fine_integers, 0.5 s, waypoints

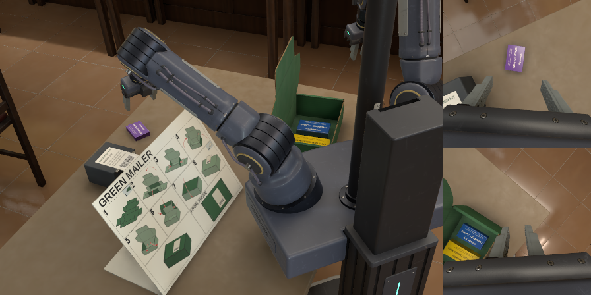R 486 -295 223, 26 -2 -97, 0 -100 2, 26. L 619 397 166, 36 9 -93, 27 -96 1, 81. Base. Camera -784 532 1093, 74 -20 -64, -33 -94 -8
48588,-29546,22290,30911,3,4069,2558,61932,39731,16589,-30144,-4088,-5841,8101,0,0,0

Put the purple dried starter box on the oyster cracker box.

48574,-29557,22267,30921,9,4003,2558,64314,41136,10042,-30045,-3284,-6365,8103,18,28,-6
